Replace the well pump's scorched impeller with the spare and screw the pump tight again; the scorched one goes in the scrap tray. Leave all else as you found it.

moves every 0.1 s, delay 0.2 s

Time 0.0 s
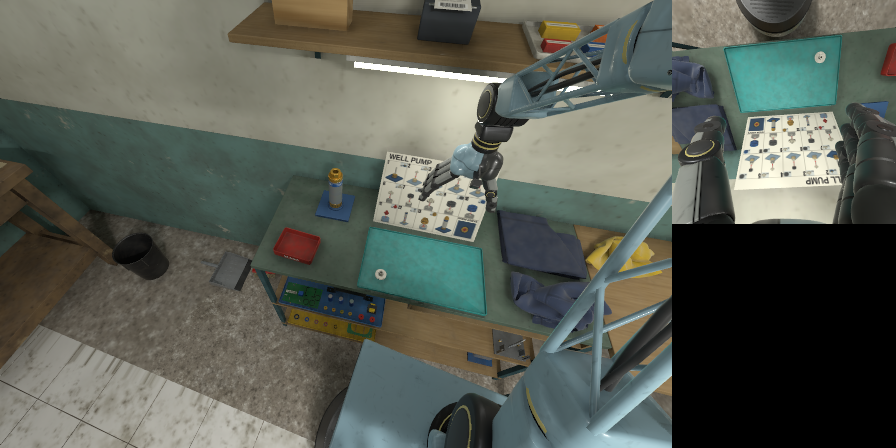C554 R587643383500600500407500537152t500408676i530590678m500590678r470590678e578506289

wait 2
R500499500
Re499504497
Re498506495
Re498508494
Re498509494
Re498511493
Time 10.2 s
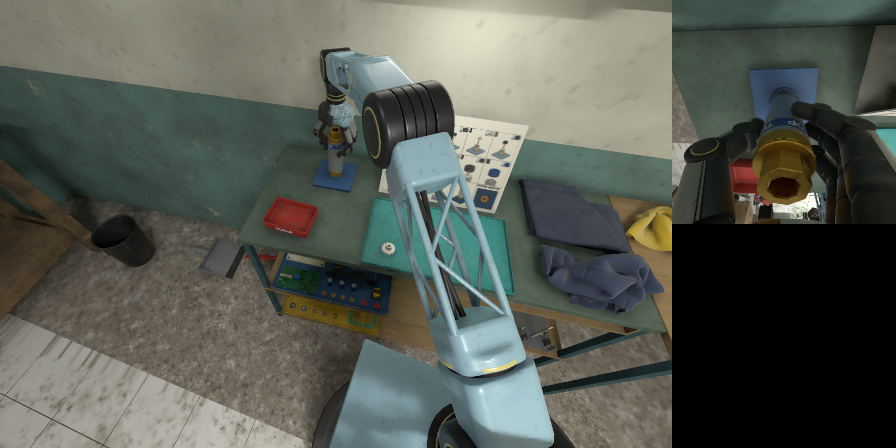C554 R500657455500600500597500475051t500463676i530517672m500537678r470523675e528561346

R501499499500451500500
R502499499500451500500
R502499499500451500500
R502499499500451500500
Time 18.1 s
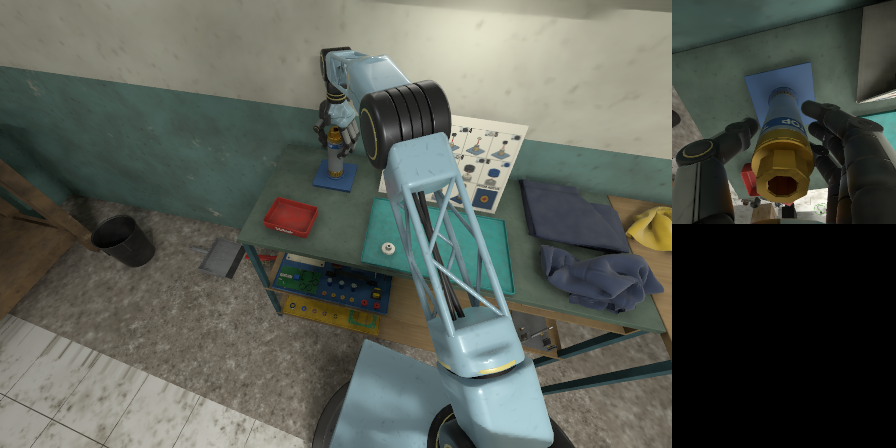C554 R501656455500600500588500453068t500453676i530531678m500544678r470531678e527560345

Rt500520497i500487496m500487498r500487496
Rt500521496i500487496m500487498r500487496
R501500500t500523494i500488496m500487498r500488496
Rt500524492i500488495m500487497r500488495
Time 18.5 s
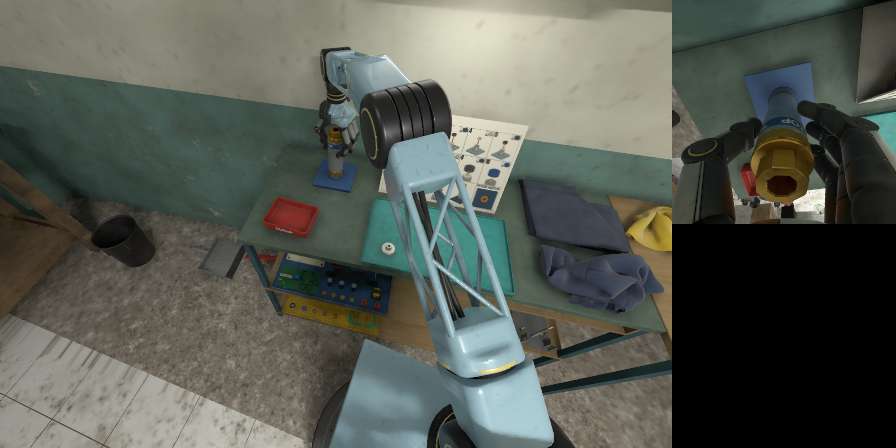C554 R501656455500600500589500454055t500460677i530523676m500539679r470524677e527560345

Rt500524492i500488495r500488496
hold
Ri500490496
Ri500491496
Ri500491497
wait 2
R501499500500486500500
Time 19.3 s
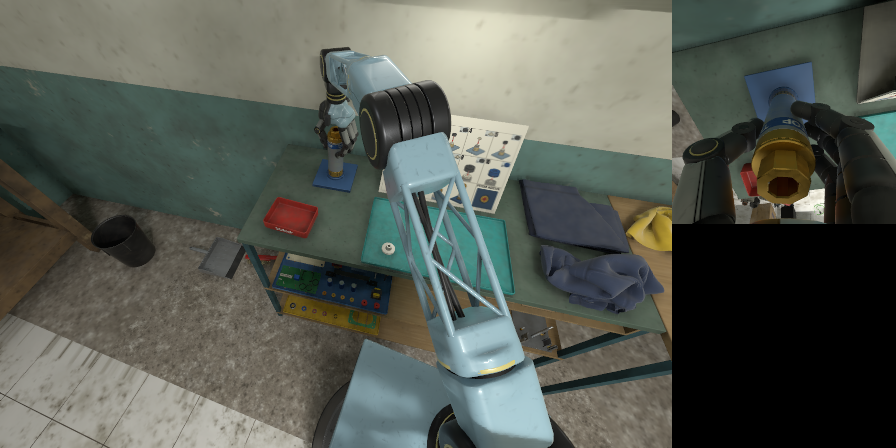C554 R501656455500600500589500454051t500462676i530517674m500536678r470523676e527561345

R501499500500471500500
R501499500500460500500
R501499500500456500500
R501499500500453501500
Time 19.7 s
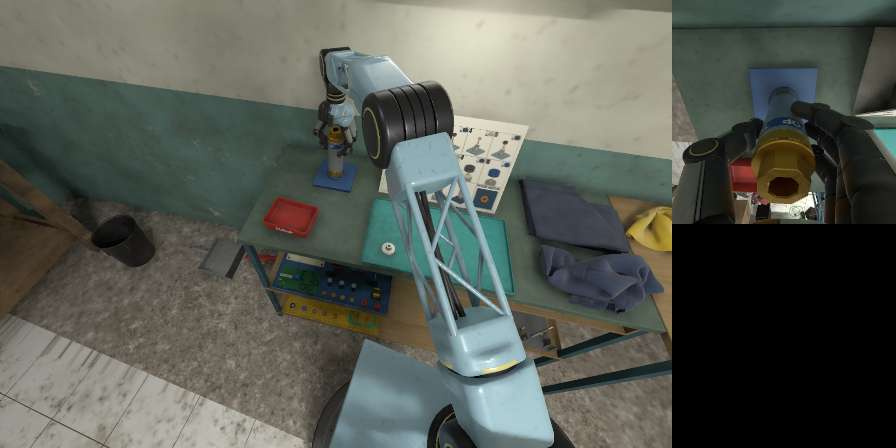C554 R501656455500600499597500477051t500462676i530517674m500536678r470523676e528561346

R501499500500452501500
R500499499500452501500
R500499499500452500500e514500503
R500499499500452500500
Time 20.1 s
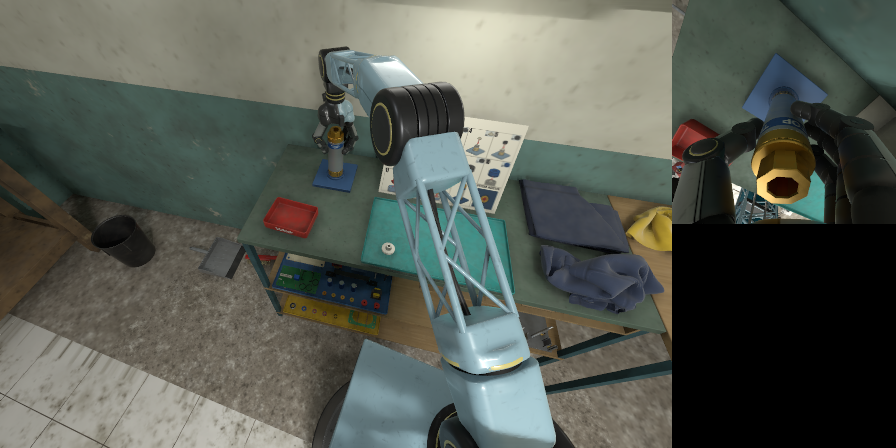C554 R500656455500600499594500533051t500462676i530517674m500536678r470523676e531561347

R501499499500452501500
R501499499500453501500
R501499499500453501500
R501499499500453500500
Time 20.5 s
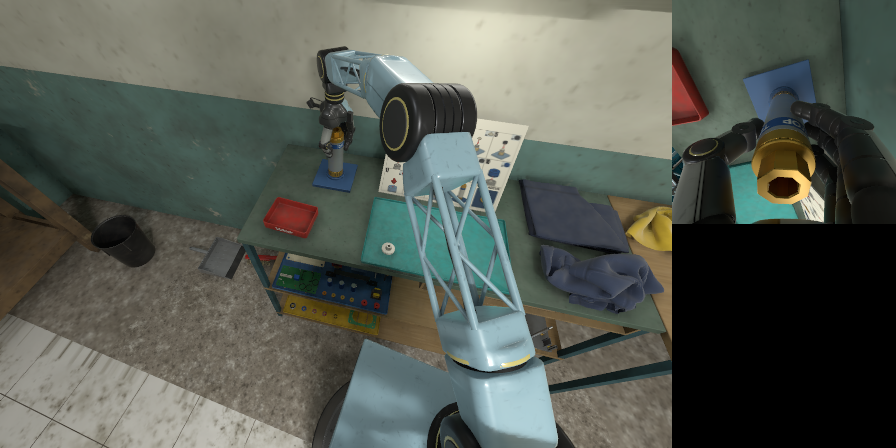C554 R500656455500600500546500589051t500462675i530517674m500536678r470523676e536561348

R501499499500452500500
R501499499499453500500
R501499499499453500500
R501499499499453500500
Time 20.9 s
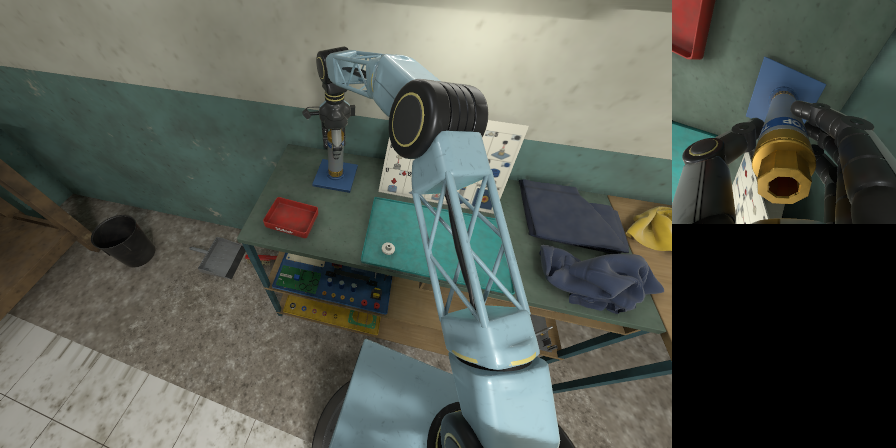C554 R500656455501600501481499598051t500462675i530517674m500536678r470523676e541561349

R501499499500453500500
R501499499500453500500
R502499499500453500500
R502499499499453500500
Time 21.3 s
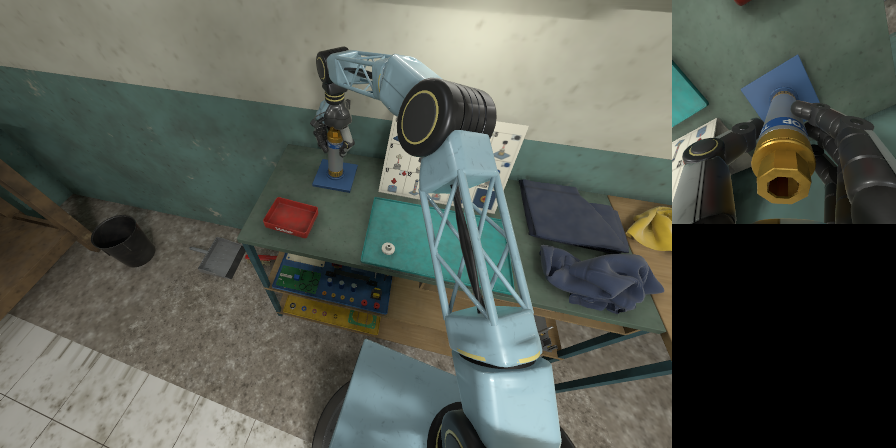C554 R500656454501600501430500571051t500462675i530517674m500536678r470523676e545562350

R502499499499453500500
R501499499499453500500e513508504
R501499499500453500500
R502499499500453500500
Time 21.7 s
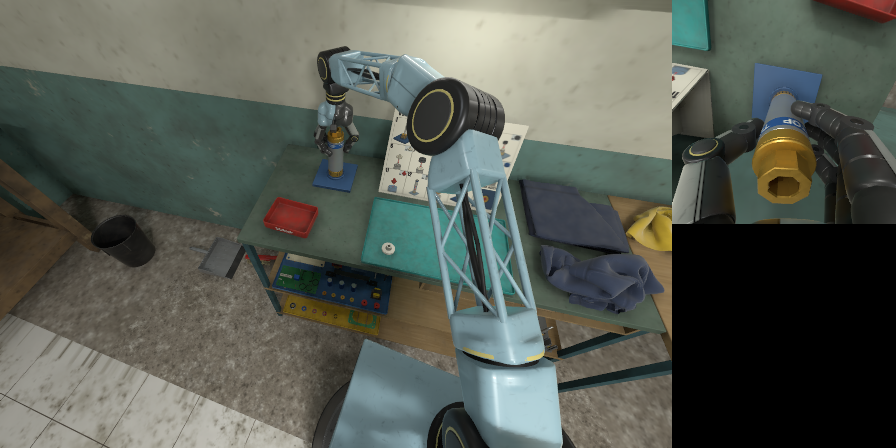C554 R500656454500600501400500504051t500462675i530517675m500537678r470523676e549563351

R501499499500454500500
R501499499500455499500
R501499499500455499500
R501499500500455500500
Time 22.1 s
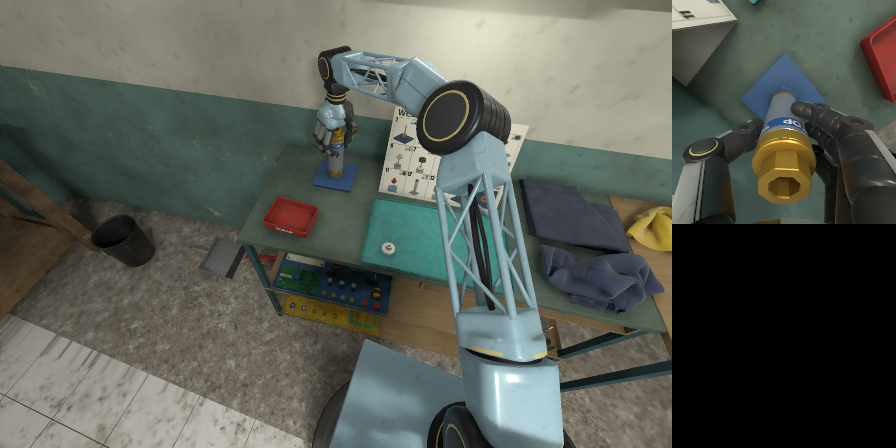C554 R501656454499600500418500442051t500462675i530517675m500537678r470523676e554565353

R502499500500460500500
R501499499500476500500
R501499499
hold
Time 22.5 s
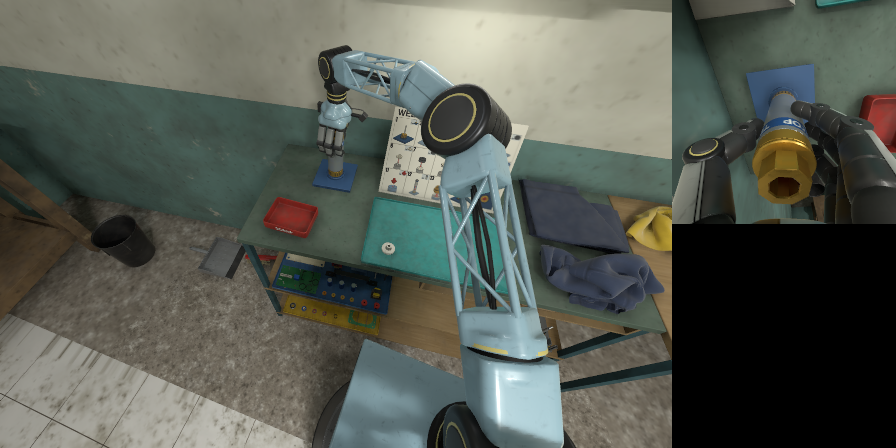C554 R501656455499600500464500407051t500462675i530517674m500537678r470523676e557568354

hold
Rt500491500i500505499m500510500r500507500
Rt500486500r500506499
Rt500483499i500506498m500511500
Rt500488500i500506498m500507500r500506498
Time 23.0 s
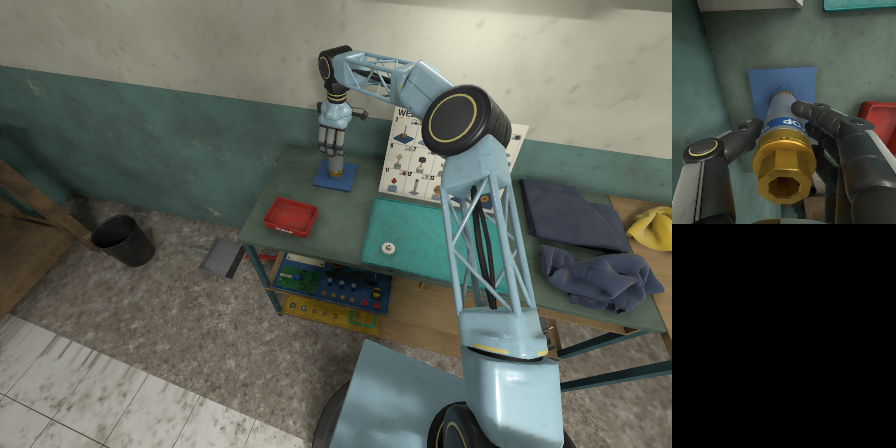C554 R501656455499600500467500406052t500462675i530517674m500537678r470523676e557568354

Rt500501500i500508500m500501500r500505500
Rt500506501i500510502m500498500r500503501
Ri500505503r500499502
Ri500501502r500498502
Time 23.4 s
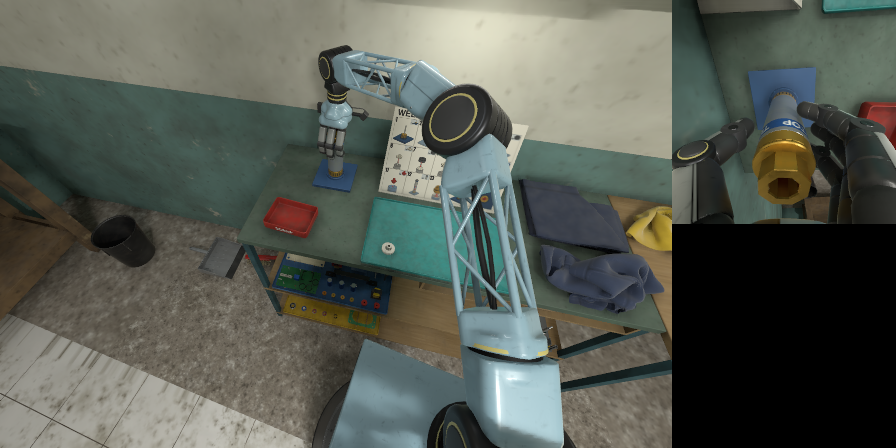C554 R501656454499600500466500406075t500449675i530526673m500547678r470532675e557568354

Rt500501500i500499502r500498502
Ri500499502
Ri500500502r500500501
Ri500501502
R500499500500503500500
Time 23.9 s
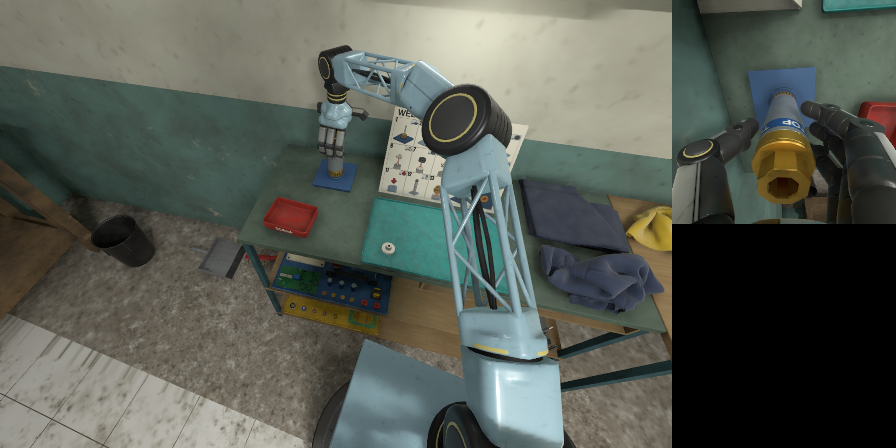C554 R501656454499600500466500406068t500454676i530529676m500545678r470531678e557568354

R500499499500518500500
R499500499500534500500
R499500499500544500500
R500499500500546499500e493495497
R500499500500546499500
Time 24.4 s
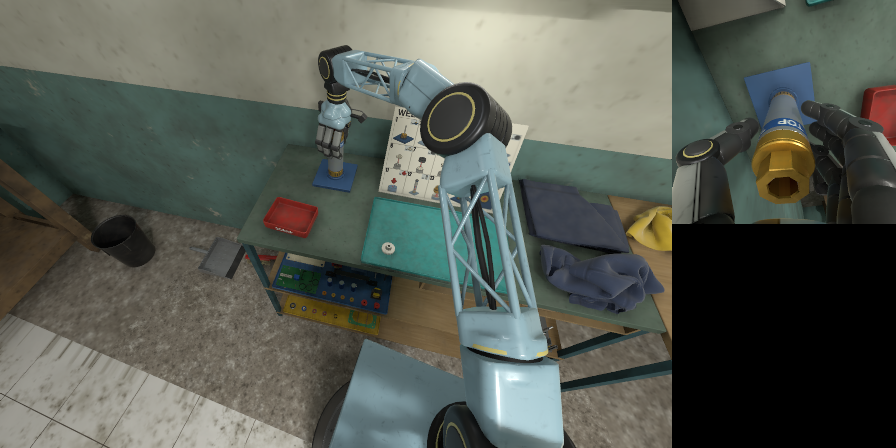C554 R501656454499600500445500417068t500454676i530531678m500545678r470531678e556567354

R499500499500546500500
R499500499500546500500
R500499500500546500500
R499499500500546500500
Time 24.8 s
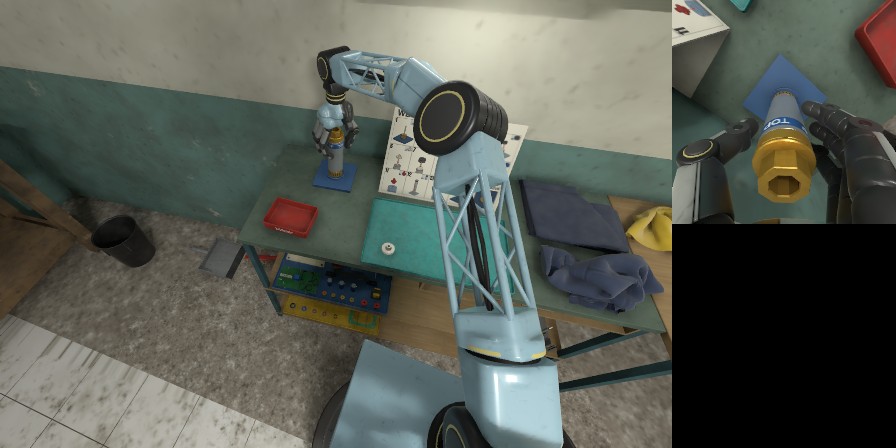C554 R500656454500600500405500467068t500454676i530531678m500545678r470531678e552565353

R499500500500546500500
R500500500500546500500
R500500501500546500500
R499499501500546500500
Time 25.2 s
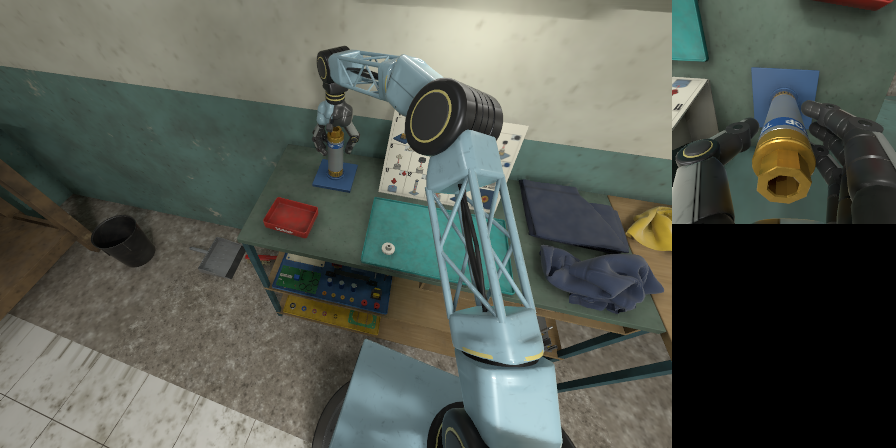C554 R500656454500600500405500532068t500454676i530531678m500545678r470531678e548563351

R499499500500545500500
R500499500500545500500
R501500500500546500500e492499498
R500500501500547500500
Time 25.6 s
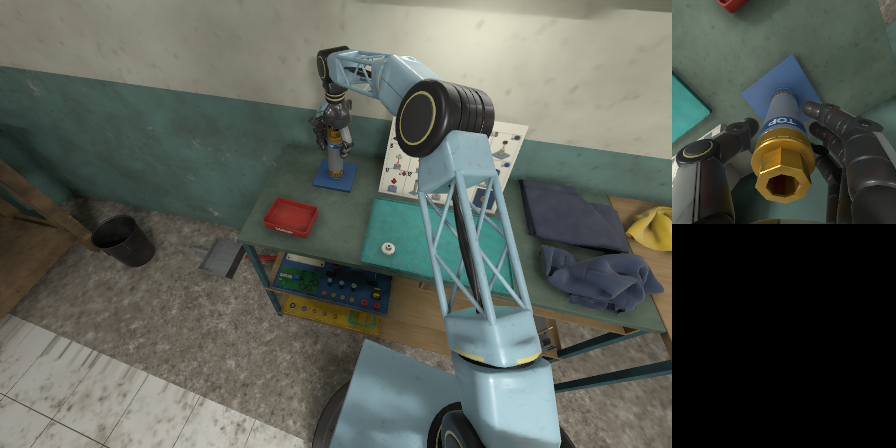C554 R500656455500600500444500583068t500454676i530531678m500545678r470531678e543562350

R500500501500547499500
R500499501500547499500
R500500500500547500500
R502500501500548500500
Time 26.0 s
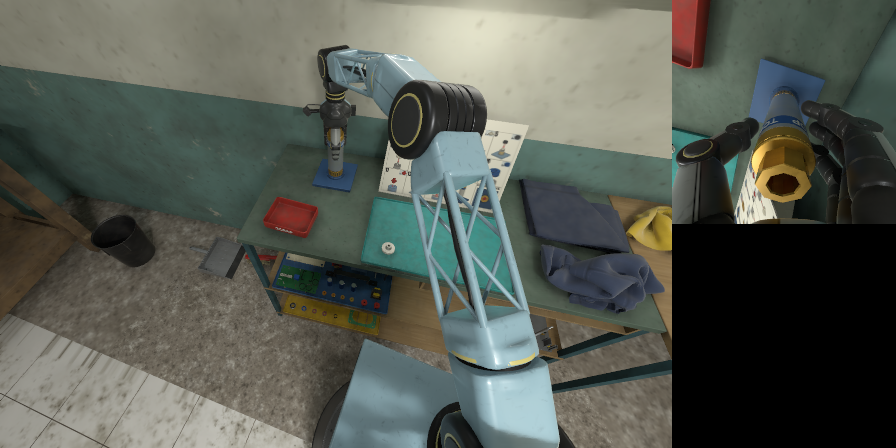C554 R500655455500600500507500600068t500454676i530531678m500545678r470531678e539561349

R501500501500548500500
R501500501500548500500
R501500500500547500500
R502499500500547499500
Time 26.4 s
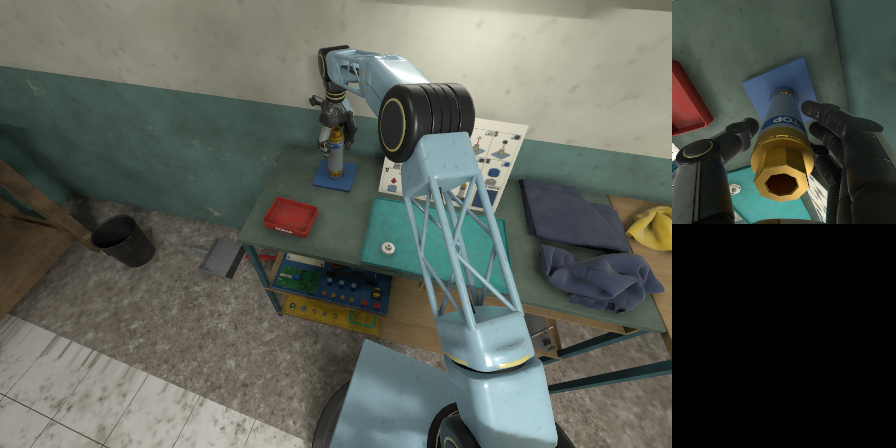C554 R500655455500600499561501579068t500454676i530531678m500545678r470531678e535561348

R501500500500547499500
R500500499500548500500e493498497
R501500499500548500500
R501499499500546500500
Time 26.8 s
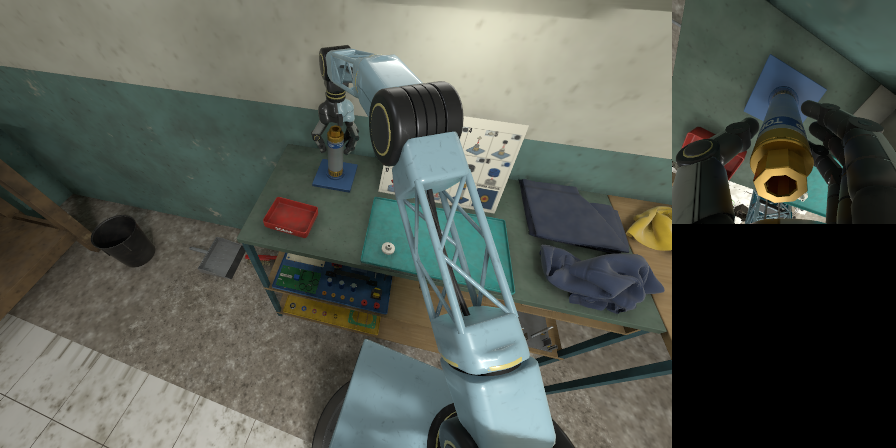C554 R501655455500600499599500515068t500454676i530531678m500545678r470531678e530561347

R500500500500532499500
R501499500500514499500
R501500500500503500500
R500500500
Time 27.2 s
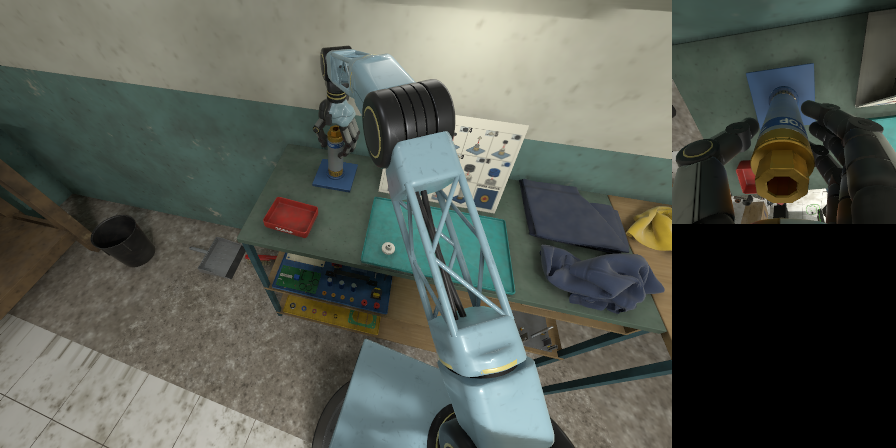C554 R501655455500600500590500456068t500454676i530531678m500545678r470531678e528560346

Rt500506500i500494500m500493500r500494500
Rt500512502i500488497m500495502r500488497
Rt500520497i500487496m500487498r500487496
Rt500520496i500487496m500487498r500487496
